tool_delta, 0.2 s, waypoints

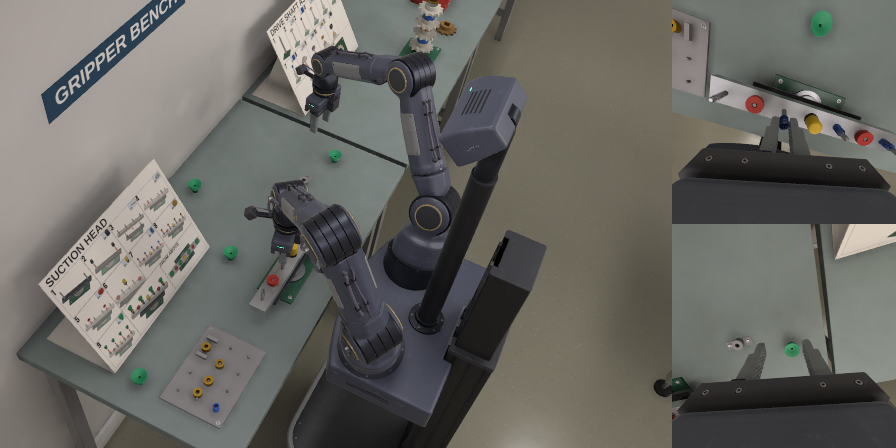R 121 1439 1533, 1 100 0, 57 -1 82, 52. L 38 1430 1044, 0 100 0, 20 0 98, 14. Base. Camera 1571, 9 77 63, 99 -12 0

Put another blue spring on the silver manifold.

R500500500 L500500506500500500495 B500500500
